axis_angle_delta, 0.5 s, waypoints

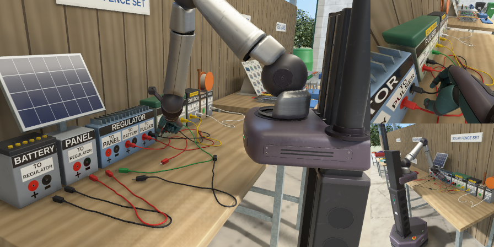R 483 -282 69, 55 -19 -82, -33 -94 0, 15, tips 15 26 124, 15 68 125, 7 44 74, -10 41 66, -21 39 59. Base. Camera 174 799 425, 18 -94 -27, -98 -19 0

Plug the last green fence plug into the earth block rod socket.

position: 0.5 17.3 1.5; rotation: -0.02 -0.01 1.00 15.6; gripper: 1.5; thumb: 0.1 0.0 0.0; index: 0.0 -0.1 0.0; middle: 0.0 0.0 0.0; ring: 0.0 0.0 0.0; little: 0.0 0.0 0.0
base: 0.0 0.0 0.0
